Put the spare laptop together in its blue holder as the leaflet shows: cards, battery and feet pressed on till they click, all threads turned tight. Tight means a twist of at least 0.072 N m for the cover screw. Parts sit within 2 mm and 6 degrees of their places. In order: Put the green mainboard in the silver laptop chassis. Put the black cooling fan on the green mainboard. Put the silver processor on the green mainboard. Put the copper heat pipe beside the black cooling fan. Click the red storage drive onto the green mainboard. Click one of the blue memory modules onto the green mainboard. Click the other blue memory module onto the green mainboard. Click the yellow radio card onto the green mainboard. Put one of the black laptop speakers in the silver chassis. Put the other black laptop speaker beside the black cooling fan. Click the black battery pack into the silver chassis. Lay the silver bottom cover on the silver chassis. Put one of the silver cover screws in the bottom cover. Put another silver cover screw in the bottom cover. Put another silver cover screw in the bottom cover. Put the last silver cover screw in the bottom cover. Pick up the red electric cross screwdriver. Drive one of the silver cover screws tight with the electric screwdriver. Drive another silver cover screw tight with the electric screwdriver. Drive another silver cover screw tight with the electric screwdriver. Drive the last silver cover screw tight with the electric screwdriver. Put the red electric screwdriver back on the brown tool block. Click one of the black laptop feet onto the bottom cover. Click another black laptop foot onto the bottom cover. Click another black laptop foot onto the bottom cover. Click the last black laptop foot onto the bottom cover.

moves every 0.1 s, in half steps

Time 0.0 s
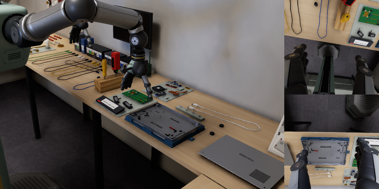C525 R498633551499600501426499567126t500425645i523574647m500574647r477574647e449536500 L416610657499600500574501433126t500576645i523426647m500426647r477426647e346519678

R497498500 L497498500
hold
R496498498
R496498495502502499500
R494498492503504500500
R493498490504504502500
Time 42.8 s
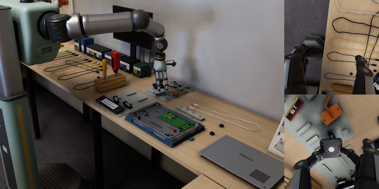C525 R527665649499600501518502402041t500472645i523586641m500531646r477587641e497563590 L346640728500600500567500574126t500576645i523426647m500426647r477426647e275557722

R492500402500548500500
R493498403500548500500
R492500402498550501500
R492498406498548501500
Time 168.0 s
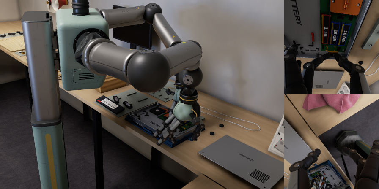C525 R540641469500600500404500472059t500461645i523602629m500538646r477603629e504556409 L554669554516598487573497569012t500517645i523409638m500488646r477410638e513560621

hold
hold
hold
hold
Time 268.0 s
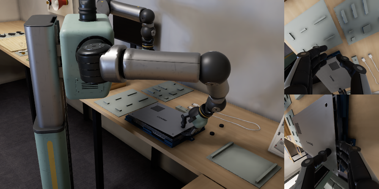C525 R552672539459578546552562441002t500490643i523510647m500510647r477510647e551569449 L509643629500600500598500518024t500522645i523480647m500480647r477480647e449558667

hold
hold
R497498500496500495500i500495498m500495498r500495498
R497498500492500493500t500501500i500498499m500498499r500498499
R496496501489500488500t500499500i500500499m500501500r500501500
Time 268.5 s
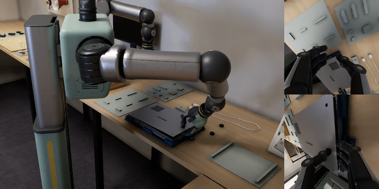C525 R552672539460580545553560440003t500491643i523511647m500511647r477511648e551568449 L509643629500600500598500518024t500522645i523480647m500480647r477480647e449558667

R494496502485500486500i500500499
R494496502485500486500t500498500i500500499m500500499r500500499
R495498504485500486500t500498501r500499499
R494498502485500486500t500496501i500500499m500501499r500501499
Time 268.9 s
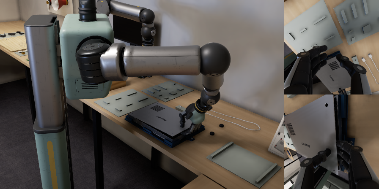C525 R551672539467586538557551436007t500489643i523514648m500514648r477514648e552563454 L509643629500600500598500518024t500522645i523480647m500480647r477480647e449558667

R496498501485500486500t500490502i500505498m500505498r500505498
R496500501485500486500t500483503i500508498m500508498r500508498
R496502501487500490500t500478502i500511497m500511497r500512497
R498502501491500492500t500479501i500511498m500511498r500512498
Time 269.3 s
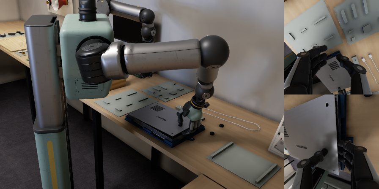C525 R551672540475593528561538431026t500477644i523521646m500521646r477521646e552559460 L509643629500600500598500518024t500522645i523480647m500480647r477480647e449558667

R499502498494500495500t500490501i500510500m500510500r500511499
R501506494t500501500
R501508494t500506500i500500501m500502501
R499504498i500496501m500497501r500498501
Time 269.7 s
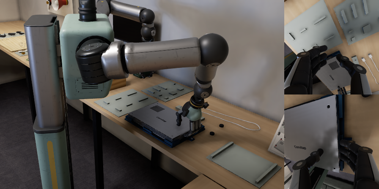C525 R551673540477594525562534430043t500469645i523530646m500530646r477531645e552559462 L509643629500600500598500518024t500522645i523480647m500480647r477480647e450558667

R496500501m500496501r500495502
R497496500m500496501
R501494494
R502484493
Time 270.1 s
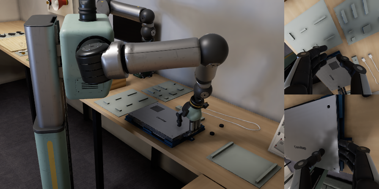C525 R551673540477594526562534430037t500472645i523526646m500527647r477527647e552559462 L509643629500600500598500518024t500522645i523480647m500480647r477480647e449558667

R502472493
R502462493
R501456494
R500462497
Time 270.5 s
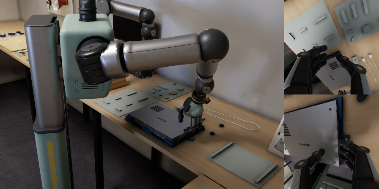C525 R552666538477594526562534430035t500472645i523526646m500526647r477526647e551554459 L509643629500600500598500518024t500522645i523480647m500480647r477480647e449558667

R499470498
R498482497
hold
hold
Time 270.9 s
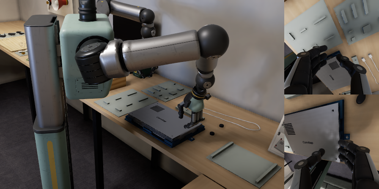C525 R552662538477594526562534430035t500472645i523526646m500526647r477526647e550552458 L509643629500600500598500518024t500522645i523480647m500480647r477480647e449558667

hold
hold
R484498502502514499500
R466498508502532499500
R447498512500548500500
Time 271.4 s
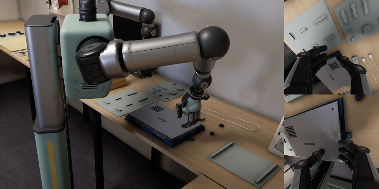C525 R549662540480594528554534423035t500472645i523526646m500526647r477526647e550553456 L509643629500600500598500518024t500522645i523480647m500480647r477480647e449558667

R435498516500562500500
R430498520502566499500e504516502
R428498521502568499500e505510524
R427498519500570500500e506508545
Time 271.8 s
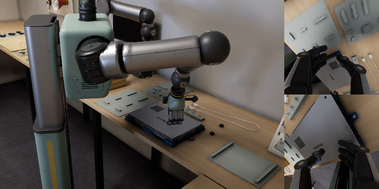C525 R537662543494594534519534408035t500472645i523526646m500526647r477526647e551556456 L509643629500600500598500518024t500522645i523480647m500480647r477480647e449558667

R427498519501570502500e505506566
R428498521502570499500
R430498523502568499500
R428496524503568500500e482510636
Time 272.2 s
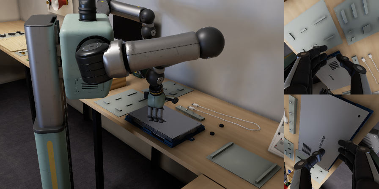C525 R520662548513594532465534413035t500472645i523526646m500526647r477526647e551556476 L509643629500600500598500518024t500522645i523480647m500480647r477480647e450558667

R433496520501566502500
R444498515500556500500
R460498510502540499500
R476498505502524499500
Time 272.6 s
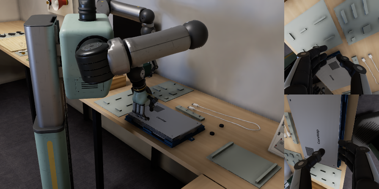C525 R508661552524594525434535433035t500472645i523526646m500526647r477526647e544557501 L509643629500600500598500518024t500522645i523480647m500480647r477480647e450558667

hold
hold
hold
hold
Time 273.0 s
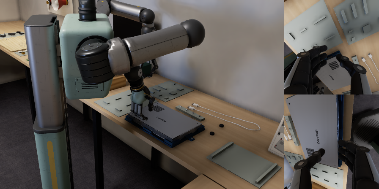C525 R507661552526594524431535436035t500472645i523526646m500526647r477526647e542556504 L509643629500600500598500518024t500522645i523480647m500480647r477480647e450558667

hold
R497508500
R499518498
R502530499
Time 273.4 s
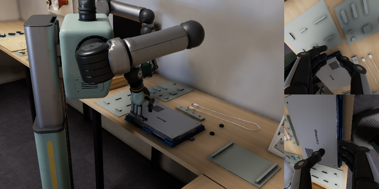C525 R507663553526594524431535436035t500472645i523526646m500526647r477526647e543558504 L509643629500600500598500518024t500522645i523480647m500480647r477480647e450558667

R503536500
R501536502
R501532502
R500522500
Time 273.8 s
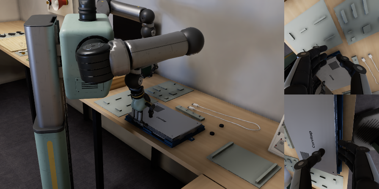C525 R508670553526594524431535436035t500472645i523526646m500526647r477526647e543564505 L509643629500600500598500518024t500522645i523480647m500480647r477480647e450558667

R503514500
R501506502
R501500502
R504498502
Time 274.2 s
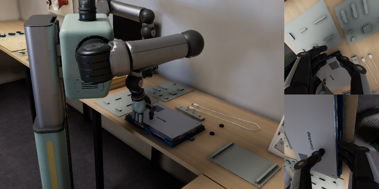C525 R509673554525594524431535436035t500472645i523526646m500526647r477526647e543566505 L509643629500600500598500518024t500522645i523480647m500480647r477480647e450558667

R504498502
R504498502
R504498502
R501498502
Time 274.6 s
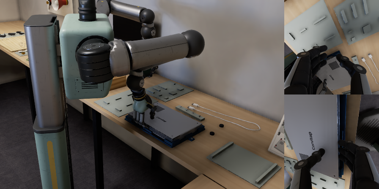C525 R510673555525594524431535436036t500472645i523526646m500526647r477526647e543566504 L509643629500600500598500518024t500522645i523480647m500480647r477480647e450558667

R500498500
R498496497
R492494493
R491482492
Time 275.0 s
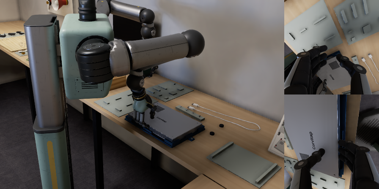C525 R509673555526594524431535436036t500472645i523526646m500526647r477526647e543566505 L509643629500600500598500518024t500522645i523480647m500480647r477480647e450558667

R494470495
R496462495
R496458495
R498466497
